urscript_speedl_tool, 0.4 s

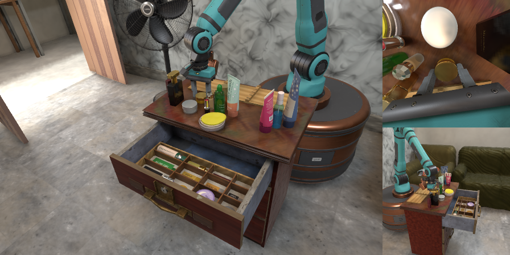R 2 503 904, 0 100 0, -86 0 51, 51. Camera 1152, -5 59 80, 100 8 0

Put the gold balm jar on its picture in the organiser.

speedl(in_tool([0.039, 0.001, -0.151, 0.00, 0.00, -0.01]), a=5)
rq_move(145)
